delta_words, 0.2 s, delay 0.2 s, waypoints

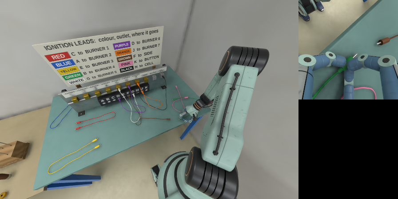R 258 721 377, -52 84 -16, -66 -28 69, 6, tips 0 -13 133, 6 4 127, -11 8 133. Base. Camera 1547, 0 78 62, 100 0 0

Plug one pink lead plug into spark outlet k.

R tipaway 1 cw 1 close 6t500507496i500500503m510492491 B500500500
